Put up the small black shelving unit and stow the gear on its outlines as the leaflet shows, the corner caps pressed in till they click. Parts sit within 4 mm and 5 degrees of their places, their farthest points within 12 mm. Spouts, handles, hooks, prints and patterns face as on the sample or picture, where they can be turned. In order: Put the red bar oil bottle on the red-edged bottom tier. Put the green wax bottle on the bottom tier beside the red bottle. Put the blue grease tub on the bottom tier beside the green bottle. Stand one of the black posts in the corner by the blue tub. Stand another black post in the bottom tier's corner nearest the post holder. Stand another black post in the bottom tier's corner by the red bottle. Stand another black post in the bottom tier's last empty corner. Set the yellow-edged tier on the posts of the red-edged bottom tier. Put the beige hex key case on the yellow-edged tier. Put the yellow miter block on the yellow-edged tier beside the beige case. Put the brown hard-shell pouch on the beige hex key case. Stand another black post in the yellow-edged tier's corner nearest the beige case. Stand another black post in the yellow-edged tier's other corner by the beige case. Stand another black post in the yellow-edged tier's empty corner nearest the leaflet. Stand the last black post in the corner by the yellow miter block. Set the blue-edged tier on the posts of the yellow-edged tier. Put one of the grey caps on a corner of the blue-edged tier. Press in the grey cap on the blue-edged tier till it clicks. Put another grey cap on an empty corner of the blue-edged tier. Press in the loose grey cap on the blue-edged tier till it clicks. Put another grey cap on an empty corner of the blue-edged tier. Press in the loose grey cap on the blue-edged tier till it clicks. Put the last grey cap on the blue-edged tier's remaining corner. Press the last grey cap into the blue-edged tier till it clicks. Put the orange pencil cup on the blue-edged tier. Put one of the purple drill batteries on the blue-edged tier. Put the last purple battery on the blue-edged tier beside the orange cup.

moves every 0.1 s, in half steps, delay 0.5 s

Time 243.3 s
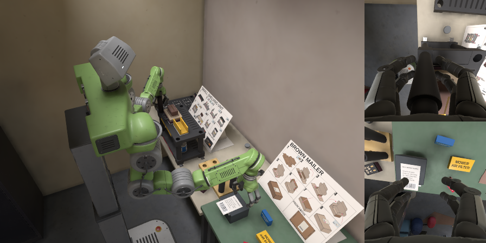C539 R565757426499600500555501416066t519459646i518541646m482541646r482459646e492714414 L451757622500600501592499539040t519528647i518472647m482472646r482528646e432708548

hold
L499498498
hold
hold
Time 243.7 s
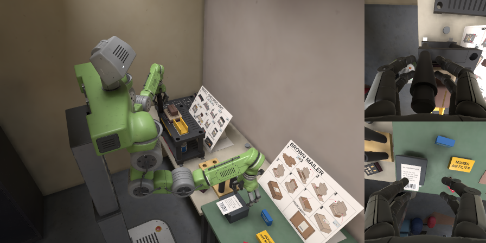C539 R565757427499600500555501416066t519459646i518541646m482541646r482459646e492714414 L451753622500600500592500539040t519528647i518472647m482472646r482528646e432706549

hold
L497474497
L499448496
L499416498
L502398496
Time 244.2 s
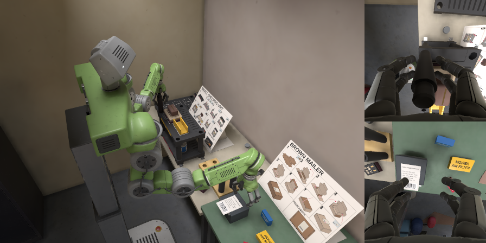C539 R565757427499600500555501416066t519459646i518541646m482541646r482459646e492714414 L451752622500600500592500539040t519528647i518472647m482472646r482528646e432705549

L513394487
L531410472t500498499i500502499m500502500r500498500
L557450450500498500500t500496499i500505498m500503499r500496499
L579488435t500493498i500510497m500509498r500491498
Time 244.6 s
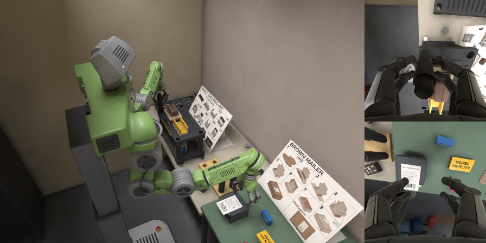C539 R565757427499600500555501416066t519459646i518541646m482541646r482459646e492714414 L451747622500600500592500539040t519528647i518472647m482472646r482528646e432702549

L589516426t500500501i500501500m500501500r500499500
L591524425t500502501i500497501m500499501r500502501
L588528425497498500500i500495502
L585530424
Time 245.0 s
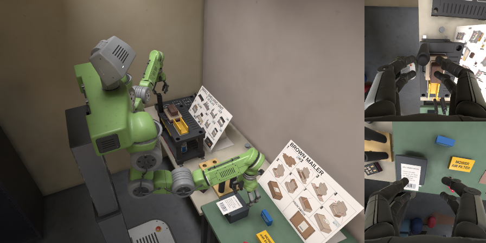C539 R565757427499600500555501416066t519459646i518541646m482541646r482459646e492714414 L454728620500600501592500539039t519528647i518473647m482472646r482528646e434690549

L584530426499500498500
L583532424
L581532422499502498500
L583534421
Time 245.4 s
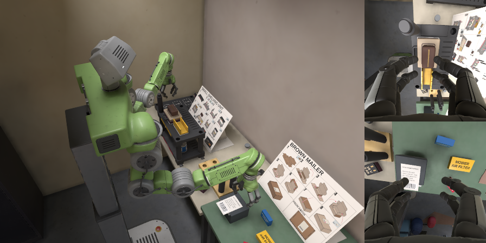C539 R565757427499600500555501416066t519459646i518541646m482541646r482459646e492714414 L471729606500600501592500540032t519525647i518477646m482476646r482524646e439692540

L580534421500504500500e528522471
L580532421e527512470
L577532421e525512471
L575534418499502498500
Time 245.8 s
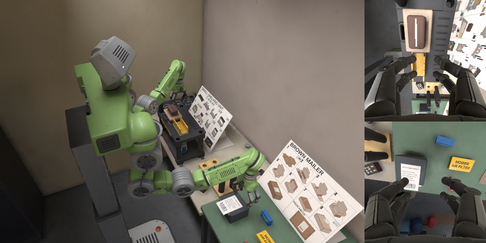C539 R565757427499600500555501416066t519459646i518541646m482541646r482459646e492714414 L488735591499600501591500541036t519526647i518474647m482475646r482526646e445699532

L573532416
L573532416
L572532415
L570530411
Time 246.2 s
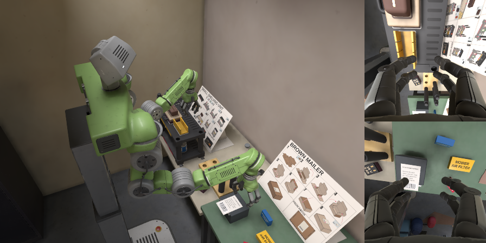C539 R565757427499600500555501416066t519459646i518541646m482541646r482459646e492714414 L505742575499600501592501539036t519526647i518474647m482475646r482526646e450703526

L568530410500498497500
L565530410
L565530410
L565528410
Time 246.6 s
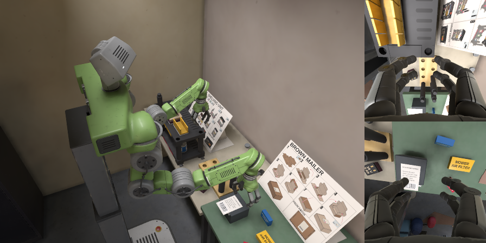C539 R565757426499600500555501416066t519459646i518541646m482541646r482459646e492714414 L521749557499600501593501538036t519526647i518474647m482474646r482526646e457707520

L565530410499498498500
L565530410
L564534411
L559536418
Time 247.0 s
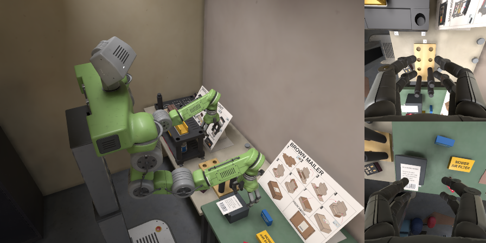C539 R565757426499600500555501416066t519459646i518541646m482541646r482459646e492715414 L535756539499600501592500539036t519526647i518474647m482474646r482526646e465712514

L541540440
L523540465
L507534489
L500522500
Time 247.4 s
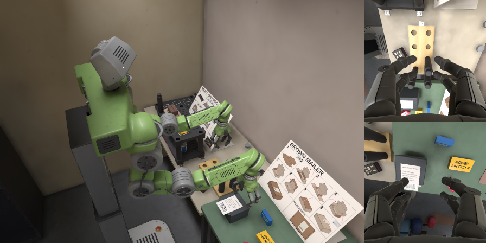C539 R565757426499600500555501416066t519459646i518541646m482541646r482459646e491715414 L549763520499600501592501540036t519526647i518474647m482474646r482526646e474712508

L497510505
L497504503499498498500
hold
hold
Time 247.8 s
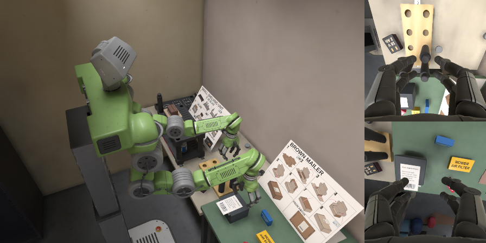C539 R565757426499600500555501416066t519459646i518541646m482541646r482459646e491715414 L559771506499600501592501540036t519526647i518474647m482474646r482526646e482712502

hold
hold
L495498504
L494498505
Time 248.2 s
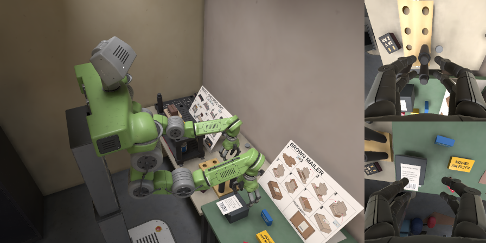C539 R565757426499600500555501416066t519459646i518541646m482541646r482459646e491714414 L559774506500600500592500540036t519526647i518474647m482474646r482526646e482713502

hold
hold
hold
L494514499
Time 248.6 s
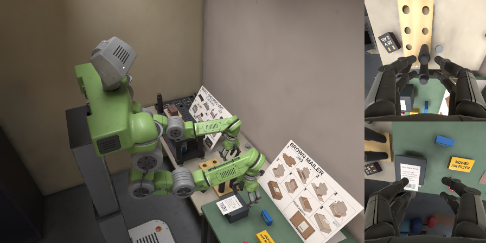C539 R565757426499600500555501416066t519459646i518541646m482541646r482459646e491714414 L559774506500600500591500540036t519526647i518474647m482474646r482526646e482713502

L493532498
L493544498500502500500
L496544498
L496546501
L496546501t500497500i500503500m500502500r500497500
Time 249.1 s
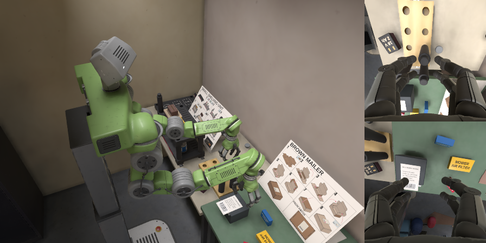C539 R565757426499600500555501416066t519459646i518541646m482541646r482459646e491714414 L559774507500600500591500540036t519526647i518474647m482474646r482526646e481713502

L498542501t500495500i500505500m500504500r500495500
L497536500t500495500i500505500
L497520500t500495500i500505500m500504500r500495500
Lt500495500i500505500m500504500r500495500
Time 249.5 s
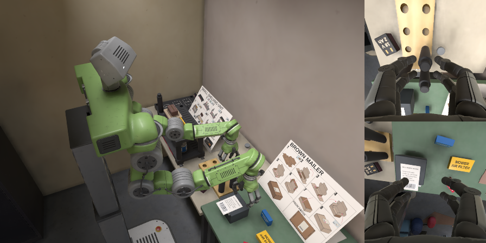C539 R565757426499600500555501416066t519459646i518541646m482541646r482459646e491714414 L558782506499600500592501540036t519526647i518474647m482474646r482526646e481715502

Lt500495500i500505500m500504500r500495500
Lt500495500i500505500m500504500r500495500
Lt500495500i500506500m500504500r500495500
Lt500499499i500502499m500501499r500498499
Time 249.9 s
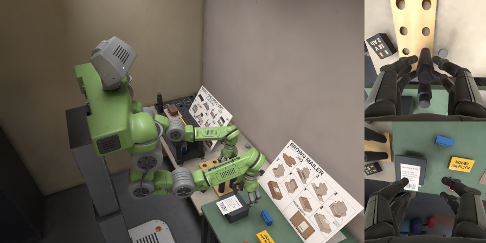C539 R565757426499600500555501416066t519459646i518541646m482541646r482459646e491714414 L558791506499600500592501540027t519522647i518478647m482477646r482522646e482716502

Lt500497498i500507497m500506498r500493497
L497496503t500493497i500511495m500511496r500488495
L498484501t500492497i500513495m500513496r500486495
L497470500m500512496
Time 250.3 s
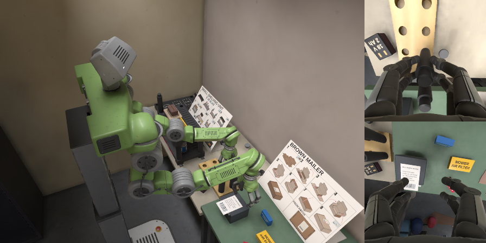C539 R565757426499600500555501416066t519459646i518541646m482541646r482459646e491714414 L558792506500600500592500540018t519516647i518483647m482481646r482518647e482717502

L497462500
L496464501
L497474500
hold
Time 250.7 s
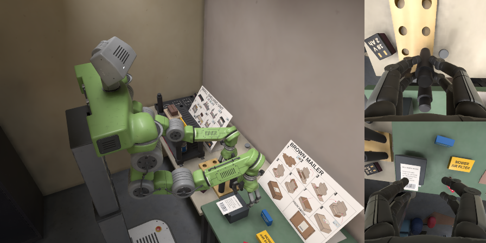C539 R565757426499600500555501416066t519459646i518541646m482541646r482459646e491714414 L558792506500600500592500540012t519513646i518485646m482483646r482516646e482717502

hold
hold
L491492520
L483482545
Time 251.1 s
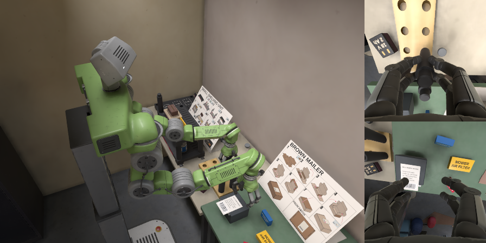C539 R565757426499600500555501416066t519459646i518541646m482541646r482459646e491714414 L558786506500600500592500540010t519513646i518486646m482484646r482516646e481716502

L475472570
L469466588
L465464599
L464462605
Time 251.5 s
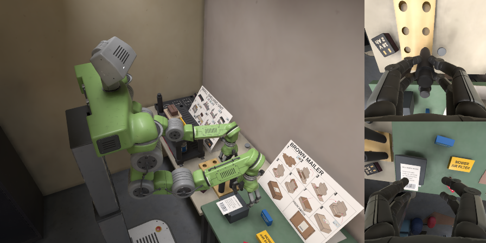C539 R565757426499600500555501416066t519459646i518541646m482541646r482459646e491714414 L558785506500600500592500540010t519513646i518486646m482484646r482515646e481716502

L466462603
L466460600
L465460602
L465462602
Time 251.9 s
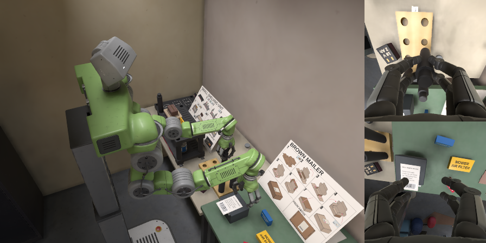C539 R565757426499600500555501416066t519459646i518541646m482541646r482459646e491714414 L554780519500600500592500540010t519513646i518486646m482484646r482515646e478717508

L465462602500500500500
L465460602
L465460602
L466460600
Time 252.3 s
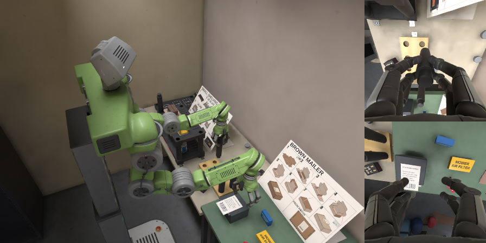C539 R565757426499600500555501416066t519459646i518541646m482541646r482459646e491714414 L548772540500600500592500540010t519513646i518486646m482485646r482515646e474716517

L466462600
L466460600
L465458602
L463460600
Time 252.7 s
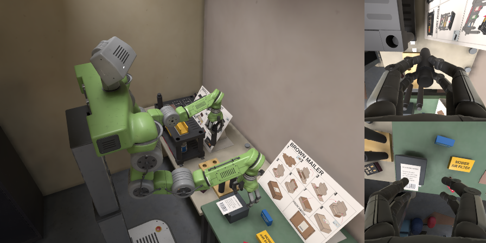C539 R565757426499600500555501416066t519459646i518541646m482541646r482459646e491714414 L541765561500600499592500540010t519513646i518486646m482485646r482515646e473711526

L466460600
L466460600
L465460599
L461458597
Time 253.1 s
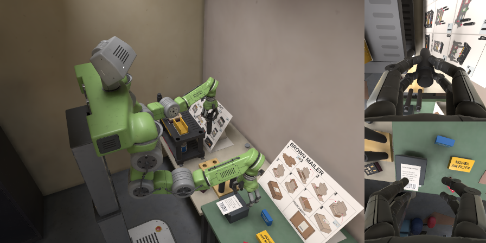C539 R565757427499600500555501416066t519459646i518541646m482541646r482459646e491714414 L535757582500600499592500539010t519513646i518486646m482485646r482515646e473704538

L451456592
L441454585t499494498i501511496m501510496r501487495
Re504498502 L429454574e471448550
L417454563499500498500e461468537
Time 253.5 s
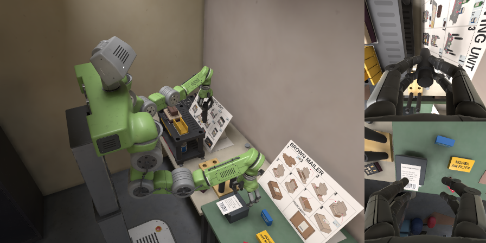C539 R565757427499600500555501416066t519459646i518541646m482541646r482459646e491714414 L529750604500600499592500539010t519513646i518486646m482485646r482515646e473692550

L407456548
L401458537
L397472526
L403488518i501511496m501510496r501487495
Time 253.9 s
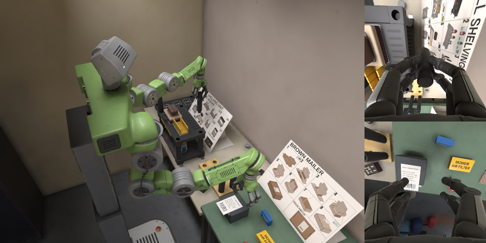C539 R565757427499600500555501416066t519459646i518541646m482541646r482459646e491715414 L520742623500600499592500540010t519513646i518486646m482485646r482515646e471677563

L432514509i501511496m501510496r501487495
L466532502i501511496m501510496r501487495
L490532498i501511496m501510496r501487495
L499520496i501511496m501510496r501487495
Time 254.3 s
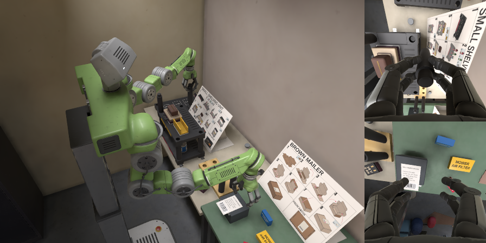C539 R565757427499600500555501416066t519459646i518541646m482541646r482459646e491714414 L502733636501600498592500539010t519513646i518486646m482485646r482515646e462674570

L502506496i501511496m501510496r501487495
L499504496t498494498i501511496m501510496r501487495
Li501511496m501510496r501487495
Li502510496m502510496r502487495
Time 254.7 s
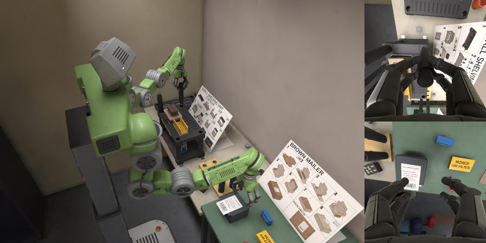C539 R564757427499600500555501416066t519459646i518541646m482541646r482459646e492714414 L488735639501600498592500539010t519513646i518486646m482485645r482515646e454679570

Li502510496m502510496r502487494
Li502510496m502510496r502487494
Li502510496m502510496r502487495
Li502511496m502511496r502488495
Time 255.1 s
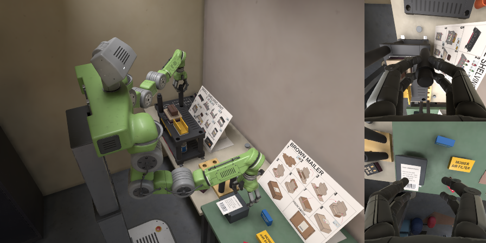C539 R565757427499600500555501416066t519459646i518541646m482541646r482459646e491714414 L488738639500600498592500540010t519513646i518486646m482485645r482515646e454680570

L498496494i502511496m502511496r502488495
L500496490i502510496m502511496r501488495
Li502511496m502511496r501488495
L499496493i502511496m501511496r501488495
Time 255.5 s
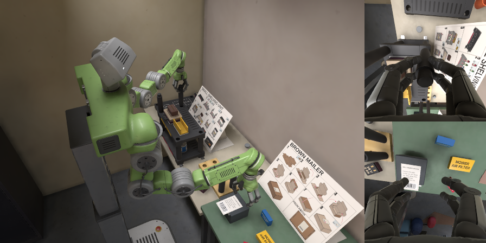C539 R565757427499600500555501416066t519459646i518541646m482541646r482459646e491714414 L488738639501600498592500540010t519513646i518486646m482484645r482515646e454681570

Li502511496m501511496r501488495
Li502511496m501511496r501488495
L499498496i502511496m501511496r501488495
L499504496503498500500i502511496m501511496r501488495
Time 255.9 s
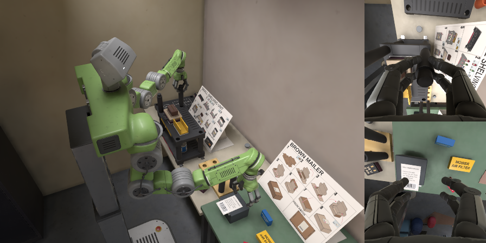C539 R565757427499600500555501416066t519459646i518541646m482541646r482459646e491714414 L488738639500600498592500539010t519513646i518486646m482484645r482515646e454681570

L498508494504498502500i501511496m501511496r501488495
L498512494504500502500i501511496m501511496r501488495
L499510496i501511496m501511496r501488495
L499516496t499494497i501511496m501511496r501488495
L499516496i501511496m501511496r501488495
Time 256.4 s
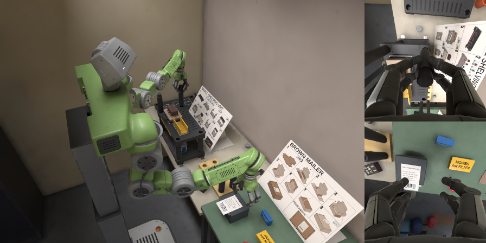C539 R565757427499600500555501416066t519459646i518541646m482541646r482459646e491714414 L488738638500600498592500540010t519513646i518486646m482484645r482515646e454681570

L498514494i501511496m501510496r501488495
Li501511496m501510496r501488496
L497514497i501511496m501510496r501488496
Lt499495498i501511496m501510496r501488496
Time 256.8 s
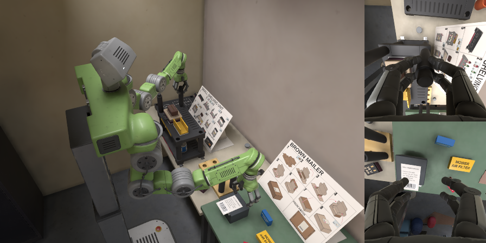C539 R565757427499600500555501416066t519459646i518541646m482541646r482459646e491714414 L488741638500600501592500540010t519513646i518486646m482484645r482515646e454684569

L497512497t499496499i501508497m501508498r501491497
L496506495t500499499i500503499m500503499r500497499
L496502495t500501500i500499500m500499500r500501500
Lt500501500i500499500m500499500r500501500
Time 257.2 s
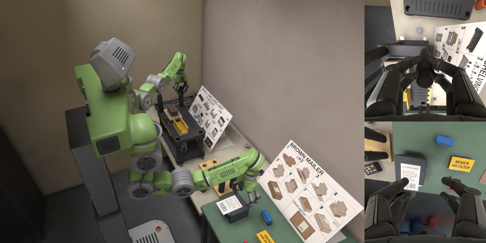C539 R565757426499600500555501416066t519459646i518541646m482541646r482459646e492714414 L488741638500600501592500540010t519512645i518486646m482484645r482515645e454685569

Lt500502500i500498500m500498500r500501500
Lt500502500i500498500m500498500r500501500
L497504497t500507500i500493500m500494500r500505500
L498518494t499514501i500487500m500487501r500512500
L498534494t499512501m500490501r500512500
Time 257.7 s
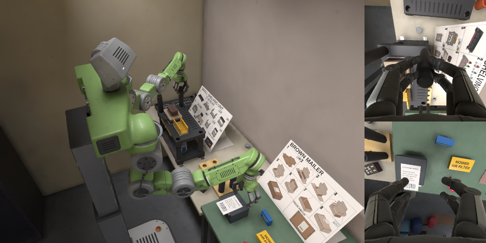C539 R565757427499600500555501416066t519459646i518541646m482541646r482459646e492714414 L488741638500600501592500540011t519513645i518486646m482484645r482516645e454685568

L498548494t500506501i500494501m500495501r500506501
L499552496t500501500i500498500m500500501
L499544496m500501500
L499532496r500499500
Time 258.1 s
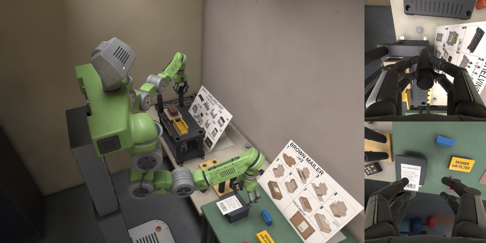C539 R565757427499600500555501416066t519459646i518541646m482541646r482459646e491714414 L488742638500600501592500540019t519517645i518482646m482480645r482519646e454685568

L497526497
L496538493499500498500
L494558489
L491574486
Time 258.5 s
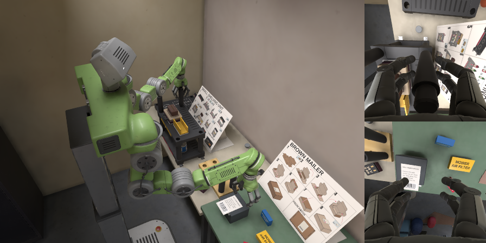C539 R565757427499600500555501416066t519459646i518541646m482541646r482459646e491714414 L488751638499600500592500540040t519528647i518472647m482471647r482529646e454690568

L490570488
L492550491
L496528495
L498502501
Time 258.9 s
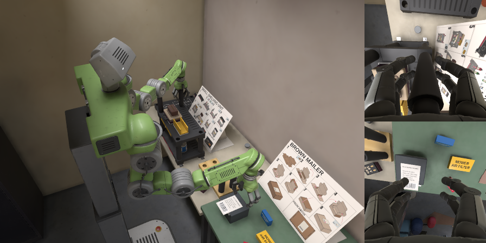C539 R565757426499600501555501416066t519459646i518541646m482541646r482459646e492714414 L488755638501600502592499540040t518528646i518472646m482472646r482528647e454691568

L498482504
L498466504
L496462498
L496470493
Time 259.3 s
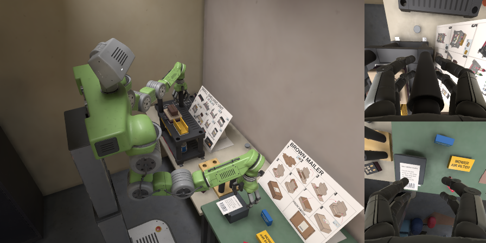C539 R565757425499600501555501416066t519459646i518541646m482541646r482459646e492714414 L488758637501600503592498540040t518528646i518472646m482472646r482528647e453694568

hold
hold
hold
hold
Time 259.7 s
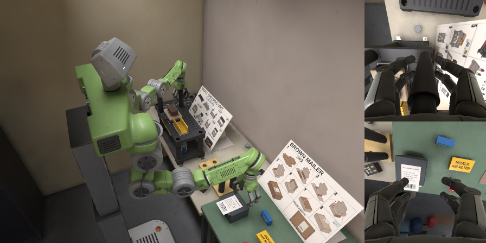C539 R565757427499600500555501416066t519459646i518541646m482541646r482459646e492715414 L488755638500600500592500540040t518528646i518472646m482472646r482528647e454692568

L499498498
hold
L496494495
L496496495
